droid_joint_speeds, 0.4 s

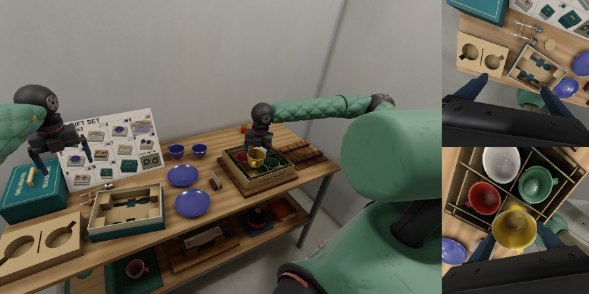R joints 97 54 -93 126 -86 89 -59, 621 -199 145, 0 0 -100, -77 -64 0, 83. L joints 119 66 -106 101 -77 97 -146, 735 474 295, 0 0 -100, 0 -100 0, 110. Torso joints 571. Base. Camera 46 355 755, 68 -43 -59, -52 -85 2

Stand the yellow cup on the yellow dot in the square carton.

[-0.07, 0.00, -0.03, 0.00, -0.09, -0.05, 0.00, 0.33, 0.00, 0.00, 0.00, 0.00, 0.00, 0.00, 0.00, 0.00, 0.000, 0.000, 0.000, 0.000]
